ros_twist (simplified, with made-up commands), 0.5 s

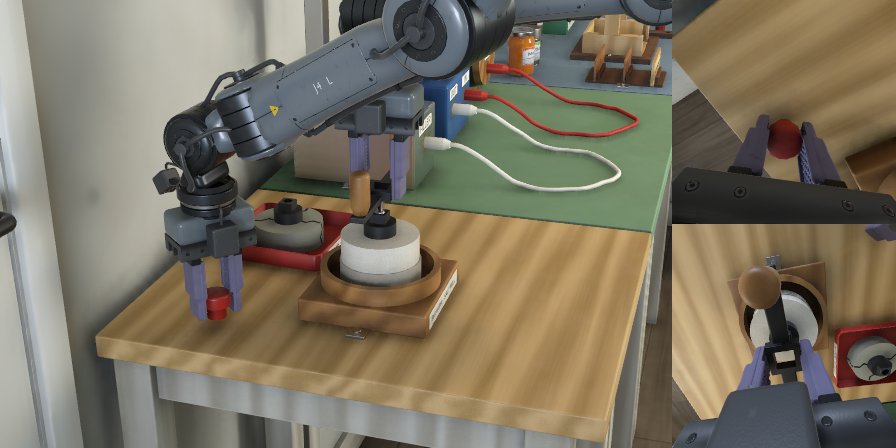R 319 -42 155, 0 0 -100, 100 1 0, 36. L 486 81 33, 0 0 -100, -65 -76 0, 33. Base. Camera -62 1144 647, 32 -86 -40, -94 -34 -3

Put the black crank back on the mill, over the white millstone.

right_twist: {linear: {x: 0.002, y: 0.003, z: -0.008}, angular: {x: 0.00, y: 0.00, z: 0.00}}
right_gripper: {position: 0.026}
left_twist: {linear: {x: 0.000, y: 0.000, z: 0.000}, angular: {x: 0.00, y: 0.00, z: 0.00}}
left_gripper: {position: 0.000}
cmd_vel: {linear: {x: 0.000, y: 0.000}, angular: {z: 0.000}}
